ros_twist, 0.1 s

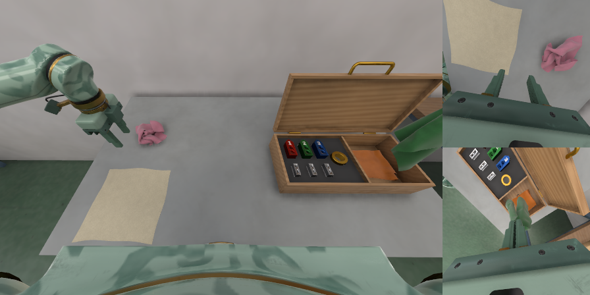R 421 -564 427, 0 0 -100, 91 -41 0, 2. L 433 318 203, 1 0 -100, 100 -1 1, 48. Base. Head 0 54. Camera 132 0 565, 58 0 -81, 0 -100 0

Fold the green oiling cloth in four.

right_twist: {linear: {x: 0.003, y: 0.001, z: 0.060}, angular: {x: 0.00, y: 0.00, z: 0.00}}
right_gripper: {position: 0.000}
left_twist: {linear: {x: -0.007, y: -0.003, z: 0.054}, angular: {x: 0.00, y: 0.00, z: 0.00}}
left_gripper: {position: 0.048}
cmd_vel: {linear: {x: 0.000, y: 0.000}, angular: {z: 0.00}}
head: {pan: 0.00, tilt: 0.00}
